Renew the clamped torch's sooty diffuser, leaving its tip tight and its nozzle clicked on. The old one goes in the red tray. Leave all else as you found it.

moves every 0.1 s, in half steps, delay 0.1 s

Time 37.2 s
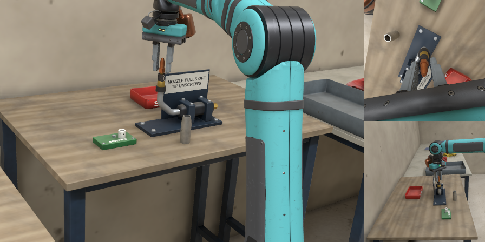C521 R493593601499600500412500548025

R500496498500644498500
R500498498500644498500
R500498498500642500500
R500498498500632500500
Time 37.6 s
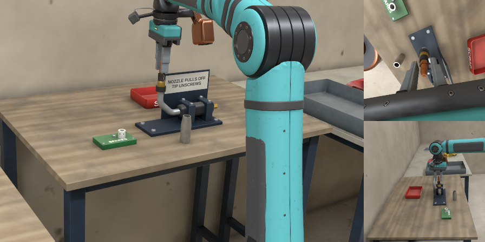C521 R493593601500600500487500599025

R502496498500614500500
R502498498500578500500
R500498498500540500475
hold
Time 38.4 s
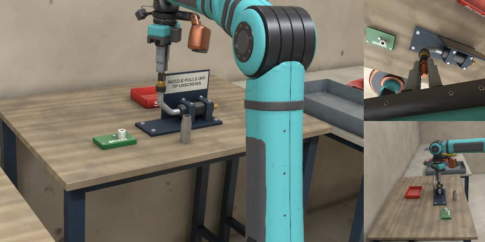C521 R493593601500600500530500595014

R500492498500388500500
R500492498500368500500
R500490498500360500500
R500490498500356500500
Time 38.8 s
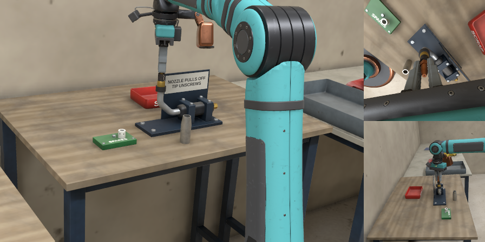C521 R493593601500600500472500596014

R500490498502356500500
R500490500502356502500
R500490500502356502500
R500490500500356502500
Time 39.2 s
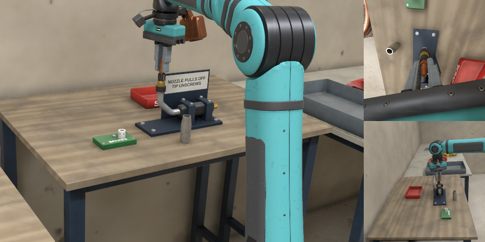C521 R493593601500600499410501544014

R500490500502358502500
R500490500500358502500
R500490500502358502500
R500490498500356502500
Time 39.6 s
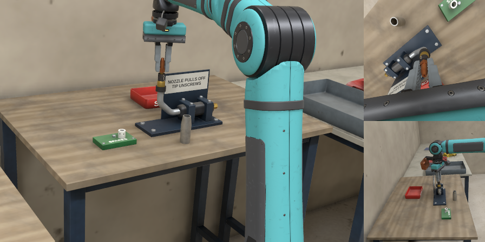C521 R493593601501600499411500454014

R500490498500356502500
R498490498500356502500
R498490498500358502500
R498490498500358502500
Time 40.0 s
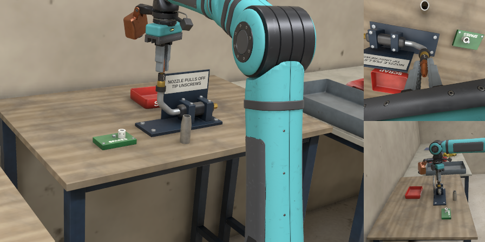C521 R493593601501600500464500407014

R500490498500358502500
R500490498500356502500
R500490498500356502500
R500490498500356500500
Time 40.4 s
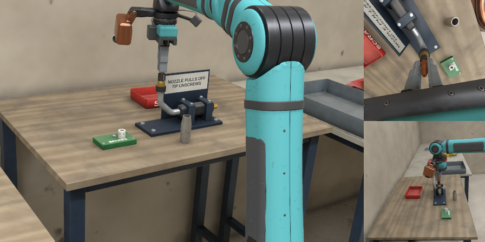C521 R493592601500600500544500410014

R500490498500362500500
R500490498500382500500
R500492498500410500500
R500496498500446500500
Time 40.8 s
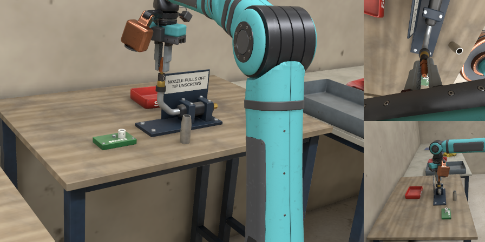C521 R493591601500600500596500471014

hold
hold
R500496498500498500500
hold
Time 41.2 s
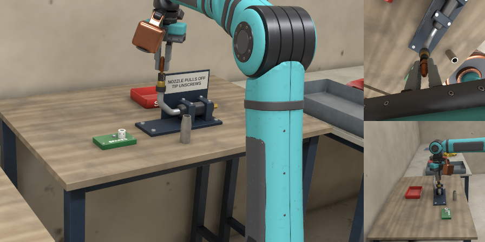C521 R493592601500600500598500482014

R500498498
R500492498
R499484496
R497470496500506500500
R492460500500514500500
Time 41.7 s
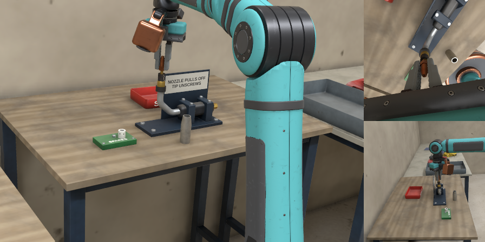C521 R493590601500600500598500481014

R476468505500532500500
R455492511500550500500
R438522514500572500500
R428546516500590500500
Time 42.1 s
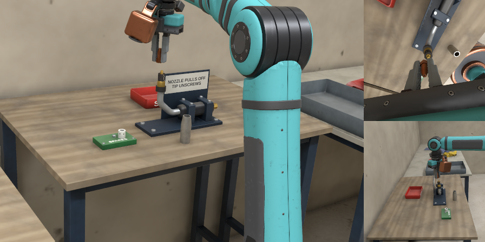C521 R487588603500600500590500457014

R428560516500604500500
R433568513500612502500
R439574512500614502500
R447576510502616502500
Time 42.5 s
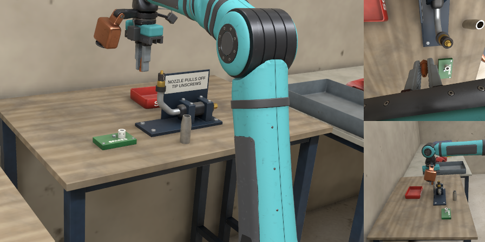C521 R476597605500600499555499416014

R455582509502616500500
R461588508500616500500
R471592506500612500500
R478600504500608502500
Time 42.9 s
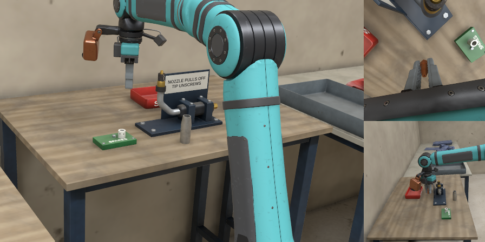C521 R468614607500600499482499402014

R484598501502594500500
R492590500502570500500
R495574497502544500500
R500554498
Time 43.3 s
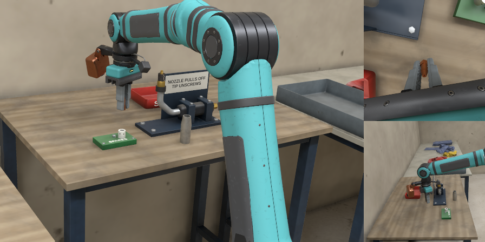C521 R466628608500600500442500418014

R500536498
R500522498500502500500
R500512498
hold
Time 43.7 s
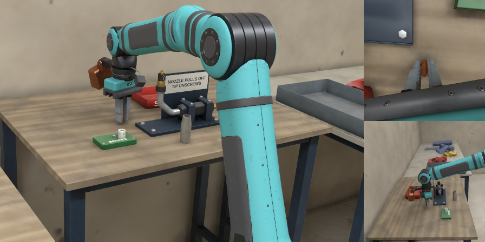C521 R466635608500600500438500422014

R502500498
hold
hold
R502500498500500500516
hold
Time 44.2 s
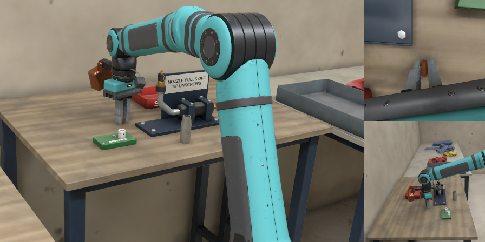C521 R466636608500600500438500422030

hold
hold
R500488498
R500472498
R500448498502502502506
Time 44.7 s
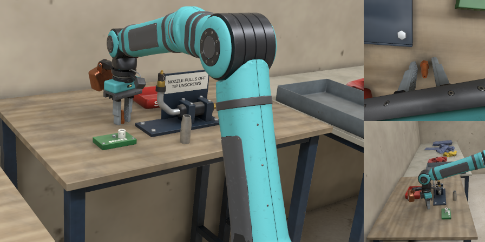C521 R466635608500600500438500422030

R500422498
R504400499507508505500
R510384500516516509500
R520376498523524514500
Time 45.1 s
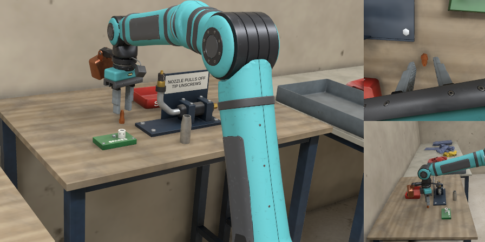C521 R466622608499600502435501424036

R531376494528528517500
R539382492530530519500
R547388491532532520500
R557394487533532522500
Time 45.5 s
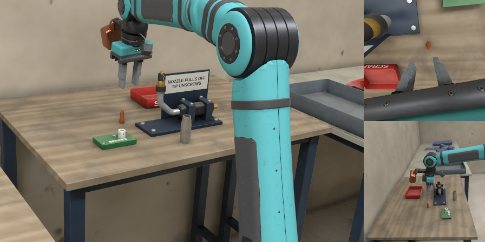C521 R472600607490597521422505438036

R564400485531530523500
R572412482529528523500
R578430481527526521500
R573466480524524520500
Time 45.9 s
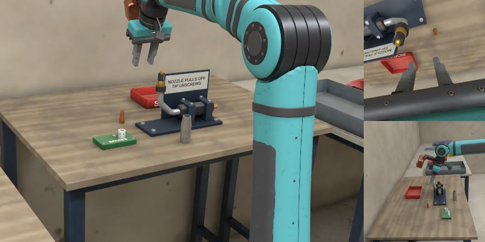C521 R482586605483591538413504451036

R558510485521520516500
R539548490517516513500
R519570494512510510500
R509564496507506505500
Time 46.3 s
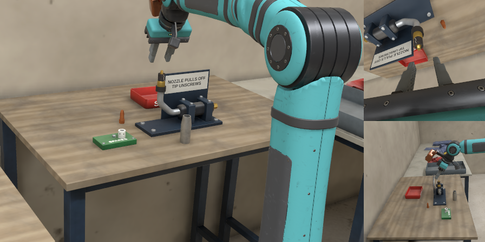C521 R492590603479583551407500462036

R504548497
R502528498
hold
hold
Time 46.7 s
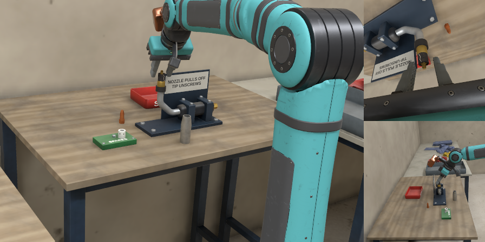C521 R492597603479583552407500463036

hold
hold
R500498498500500500478
hold
hold
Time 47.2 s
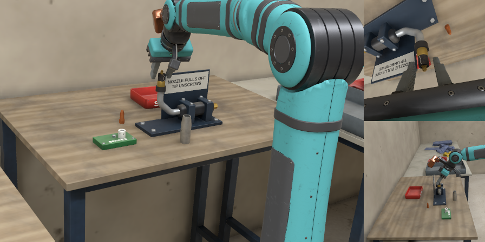C521 R492597603479583552407500463019

hold
R502490498
R502480498500500500494
R502458498
R500432500500502500500
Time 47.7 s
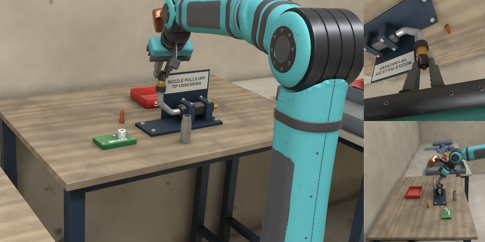C521 R492595603479583552407500463018

R498416513500504500500
R497414535500506500500
R495436566500510500500
R493470599502514500500
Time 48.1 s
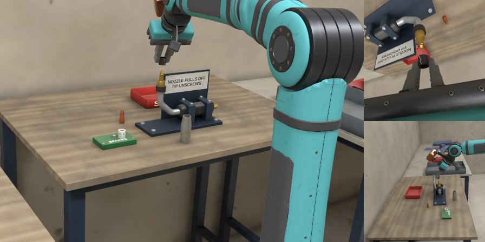C521 R492583606481583553406500465018

R493506620502516500500
R490534626502518502500
R492552624502518502500
R491564620502518500500
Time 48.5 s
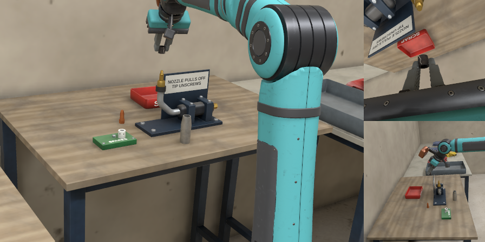C521 R490584626486583554403500474018

R492572616502518500500
R493580611500520500500
R494588605500520500500
R493592601502518500500
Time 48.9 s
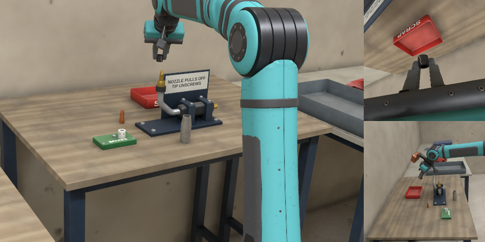C521 R489597646491583555401500485018

R494596595502516500500
R493600591502516500500
R494602574500514500500
R496600552502510500500
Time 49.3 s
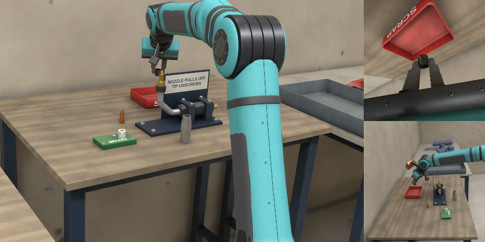C521 R488614663497583556400500495018

R497590527
R498574511
R498554502
R500536498
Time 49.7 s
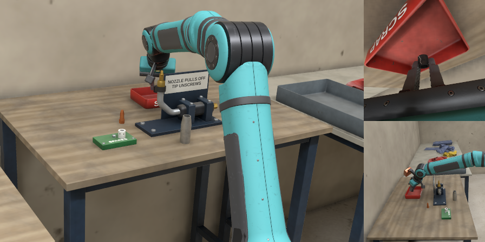C521 R488629668499582557400500498018

R499518496
hold
hold
hold
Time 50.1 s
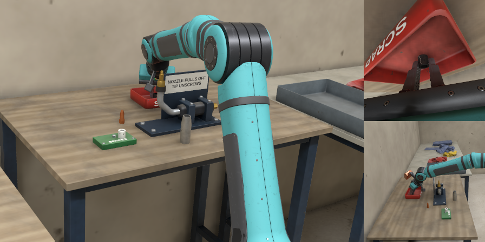C521 R488632668499582557400500498018

R500498498500500500517
hold
hold
hold
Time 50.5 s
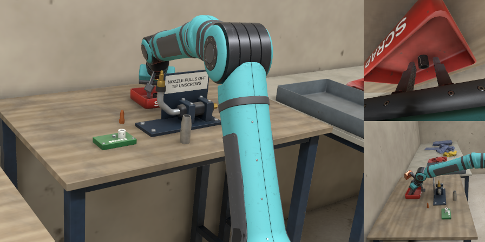C521 R487633668499582557400500498035

R500488498
R500474498
R499448496
R496420491500498500503
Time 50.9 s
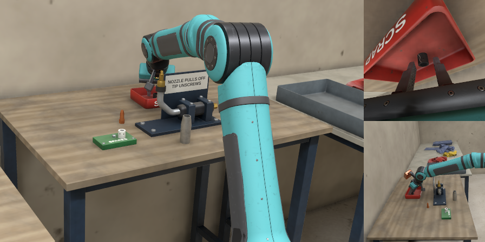C521 R487630668499582557400500498035

R483406475500494500500
R462410450502490500500
R441428426502488500500
R427450406504486501500
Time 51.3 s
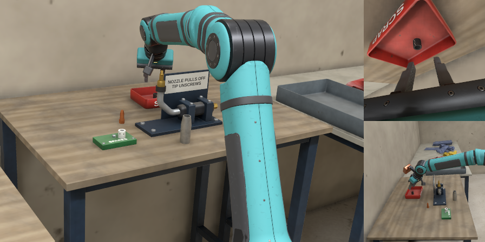C521 R482616662497582557400500494038

R421468395504484501500
R418484392504482501500
R417494388502480502500
R423500385502480502500
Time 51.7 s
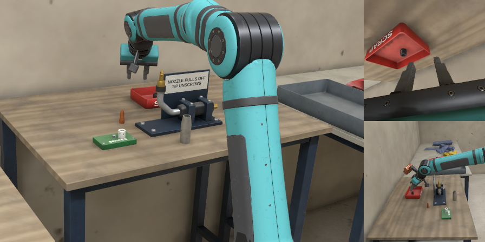C521 R467612642490580558402500483038

R432500379504478501500
R445500374504478501500
R460500369504478501500
R476502366502480502500
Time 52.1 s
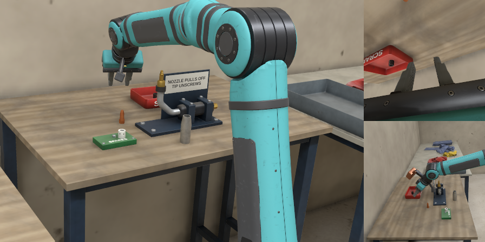C521 R458613621482579559404500470038

R494502365502478502500
R510502364502478502500
R527502366502478502500
R540502370502480502500
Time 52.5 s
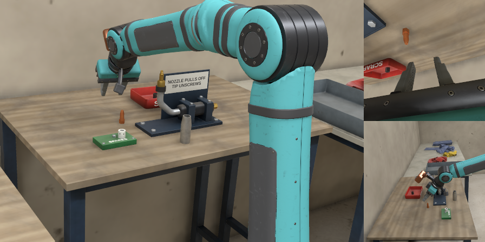C521 R459613601475578558408500460038

R548504372502482502500
R553504374502482502500
R556506377502484502500
R555510383500484502500
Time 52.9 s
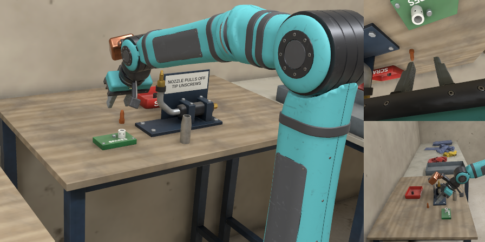C521 R468614578468576557413501450038

R544514404500488502500
R529518431500490502500
R517518460
R508512480
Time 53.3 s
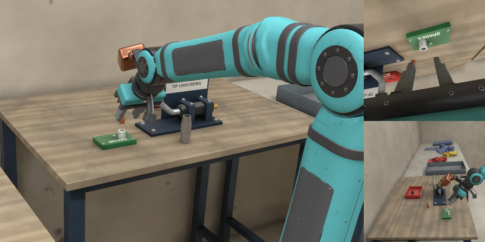C521 R473617567464575555416500445038

hold
hold
hold
hold
R497506505
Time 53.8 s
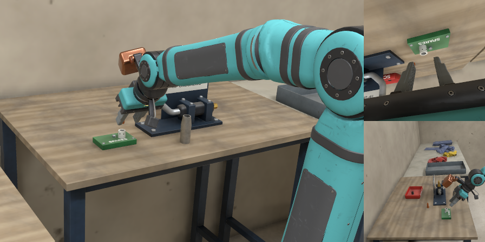C521 R473618566464576555416500445038

R492516512
R486532523
R482542532
R480544532
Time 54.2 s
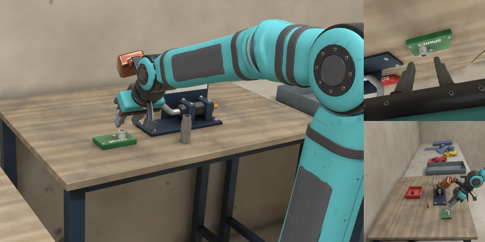C521 R471622569464576555416500445038

R483536528
R489524516
R494512509
R497506505
